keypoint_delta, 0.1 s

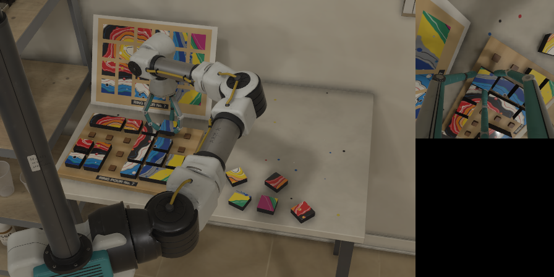R -197 1301 1387, 0 100 0, -28 0 -96, 50, tips 0 -29 199, 28 16 199, -28 16 199. Base. Camera 1356, -4 70 71, 100 6 0

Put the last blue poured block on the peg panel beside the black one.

R499512499496501485505501514t500501500i489498498m511497498 B500500500
